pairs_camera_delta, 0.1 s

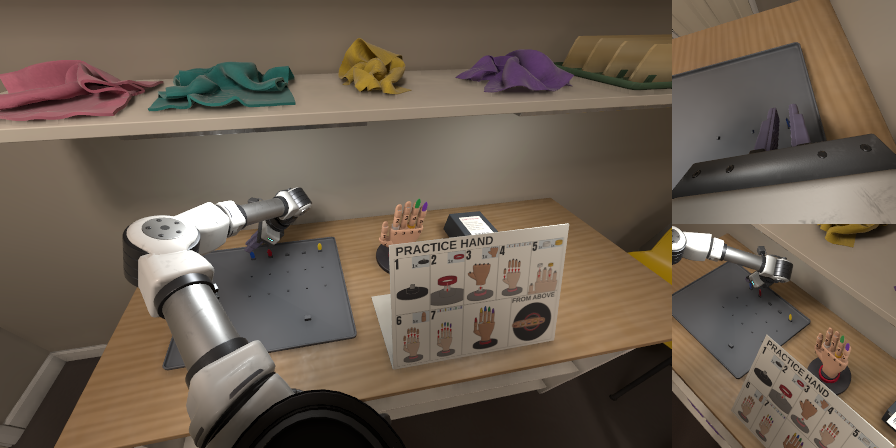R -270 68 760, -73 58 37, -16 -66 73, 16. Base. Camera 630, 0 -74 -67

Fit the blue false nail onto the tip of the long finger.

position x=+0 y=+11 z=+9 rotation rx=+0.0 ry=-0.3 rz=+0.4 | base forward=+0 left=+0 turn_left=+0.0
